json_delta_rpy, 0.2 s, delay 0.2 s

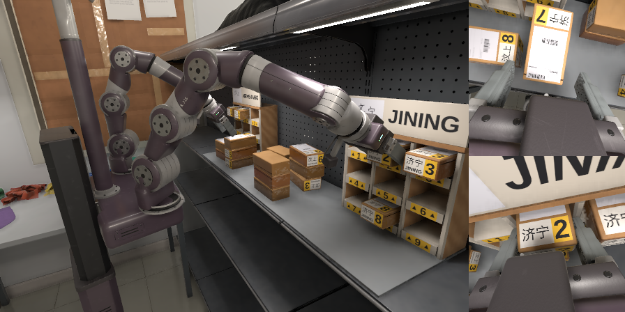R 481 -606 210, 79 -15 -59, -18 -98 0, 73. L 462 50 170, 55 -8 -83, -14 -99 0, 91. Base. Camera -146 -903 423, 53 79 -31, 82 -57 -6

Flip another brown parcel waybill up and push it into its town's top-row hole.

{"right": {"position": {"x": -0.4, "y": -0.9, "z": -0.3}, "grip": 0.74}}
